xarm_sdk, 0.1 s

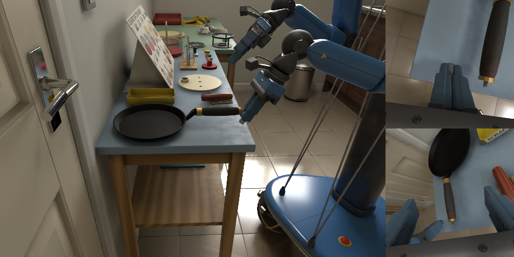R 464 -189 183, 80 15 -57, -27 -77 -58, 94. L 511 -21 58, 46 -13 -88, -26 -97 1, 6. Base. Camera 911 544 418, -33 -79 -52, -93 37 1
right.set_servo_cartesian([463.7, -188.6, 183.1, -134.9, -35.4, -49.6])
right.set_gripper_position(850)
left.set_servo_cartesian([511.3, -20.9, 57.5, 179.5, -28.8, -14.7])
left.set_gripper_position(50)
base.move(0.0, 0.0, 0.0)

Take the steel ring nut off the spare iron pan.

right.set_servo_cartesian([463.8, -188.6, 183.1, -134.9, -35.4, -49.5])
left.set_servo_cartesian([520.8, -23.0, 55.0, 179.9, -19.6, -14.3])
left.set_gripper_position(0)
base.move(0.0, -0.1, 0.0)
